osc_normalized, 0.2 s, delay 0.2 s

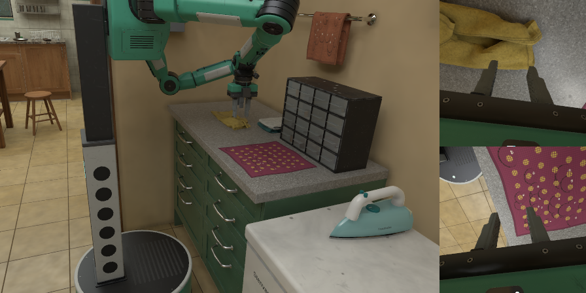R 414 -234 1100, 0 0 -100, 100 -7 0, 40. L 588 125 1033, 0 1 -100, -8 -100 -1, 44. Base. Camera -186 -1394 1485, 38 85 -38, 92 -39 5

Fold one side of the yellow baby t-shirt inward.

[0.000, 0.000, 0.000, 0.000, 0.000, 0.000, 0.27, 0.041, -0.012, -0.162, -0.012, -0.001, 0.015, 0.19, 0.000, 0.000, 0.000]
